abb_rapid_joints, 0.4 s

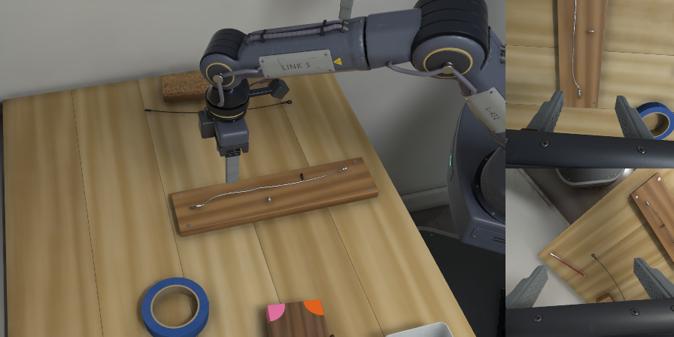R joints -28 28 8 79 -20 85 39, 444 -36 303, 0 0 -100, 0 100 0, 110. L joints 2 38 -9 69 -15 70 28, 565 322 165, 0 0 -100, -54 84 0, 66. Torso joints 499. Camera 311 1008 979, 19 -63 -75, -95 -32 3
T_ROB_R: MoveAbsJ [-28.1,28.2,7.7,79.5,-20.0,84.9,39.2], vmax, fine, tool0;
T_ROB_R: g_MoveTo 110.0;
T_ROB_L: MoveAbsJ [2.2,38.2,-9.0,69.4,-15.1,69.8,28.3], vmax, fine, tool0;
T_ROB_L: g_MoveTo 65.6;
Set_torso [498.6];

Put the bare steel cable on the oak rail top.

Stop;
